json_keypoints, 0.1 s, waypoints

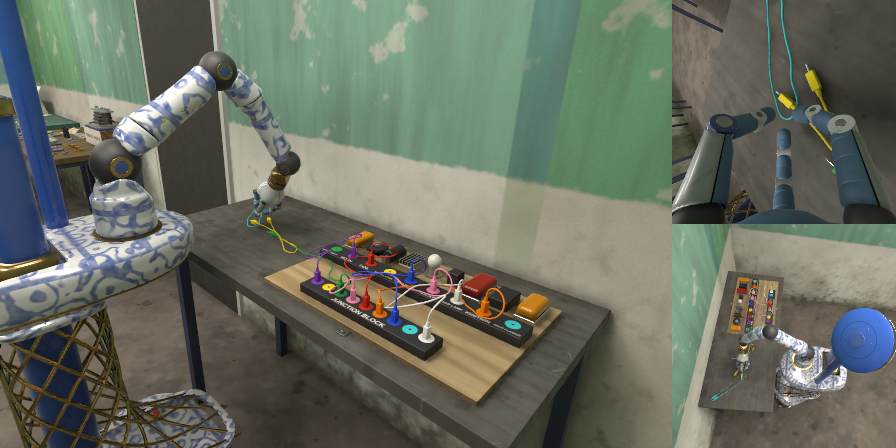R 518 95 62, -1 64 -77, 3 -77 -64, 24, tips 0 -20 146, 17 10 146, -17 10 147. Base. Camera -262 -1070 558, 65 66 -37, 72 -70 1
{"arm": {"points": [518.8, 18.1, 154.1, 517.0, 111.8, 76.1, 518.3, 78.4, 48.2], "thumb": [0.0, -20.0, 146.3], "index": [17.0, 10.0, 146.3], "middle": [-17.0, 9.7, 146.7]}, "base": [0.0, 0.0, 0.000]}

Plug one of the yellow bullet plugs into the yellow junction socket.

{"arm": {"points": [518.1, 18.5, 149.4, 516.8, 112.3, 71.5, 517.9, 78.7, 43.3], "thumb": [0.0, -20.8, 146.5], "index": [17.3, 10.2, 146.4], "middle": [-17.2, 10.0, 146.8]}, "base": [0.2, 0.1, 0.001]}
